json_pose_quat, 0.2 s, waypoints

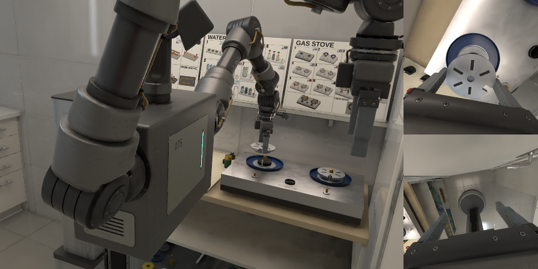R 451 -75 479, 0 0 -100, 0 -100 0, 110. L 179 720 167, 0 0 -100, 33 -95 0, 101. Base. Camera 393 -643 631, -32 90 -30, 93 36 5
{"right": {"position": [0.451, -0.075, 0.479], "rotation": [0.001, 1.000, 0.000, 0.000], "gripper": 0.110}, "left": {"position": [0.179, 0.720, 0.167], "rotation": [0.002, 0.986, 0.166, -0.002], "gripper": 0.101}, "base": [0.000, 0.000, 0.000]}

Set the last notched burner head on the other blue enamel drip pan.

{"right": {"position": [0.450, -0.076, 0.479], "rotation": [0.000, 1.000, 0.000, 0.000]}, "left": {"position": [0.194, 0.720, 0.166], "rotation": [-0.002, 0.988, 0.153, 0.000], "gripper": 0.092}}
